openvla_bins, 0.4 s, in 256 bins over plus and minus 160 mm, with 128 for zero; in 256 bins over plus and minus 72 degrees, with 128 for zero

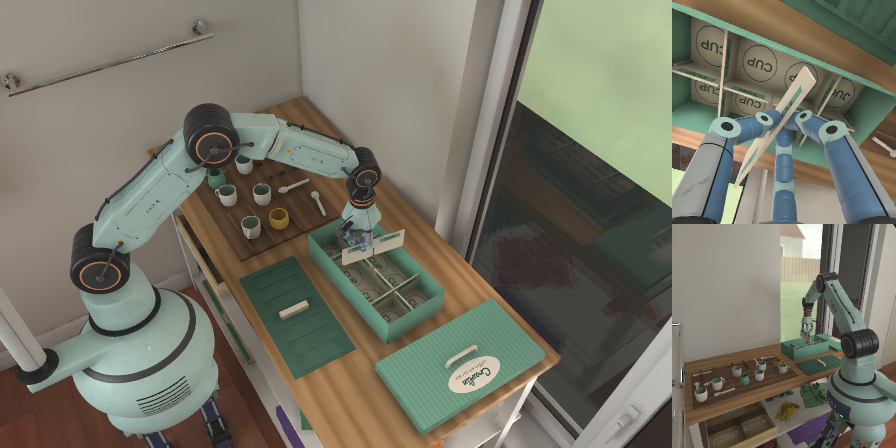R 64 50 1454, 2 70 71, -41 -64 64, 1, tips 0 -12 146, 6 4 146, -6 4 146. Base. Camera 1274, 0 -68 -73

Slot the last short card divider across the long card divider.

128 134 132 128 128 129 0 128 128 128 128 128 128 128 128 128 128 128 128
